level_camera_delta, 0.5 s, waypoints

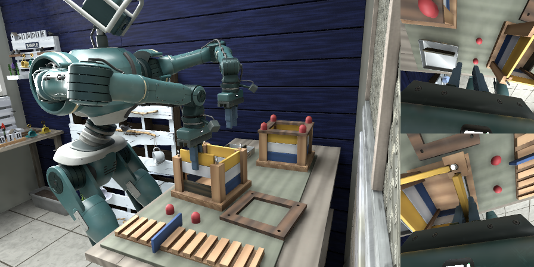R -29 324 819, 0 100 0, -58 0 -81, 8. L 103 263 1061, 0 100 1, -58 1 -81, 26. Base. Camera 451, -2 27 96, 100 6 0

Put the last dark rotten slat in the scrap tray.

R493421492500508500492 L478500460500500500500 B500500500
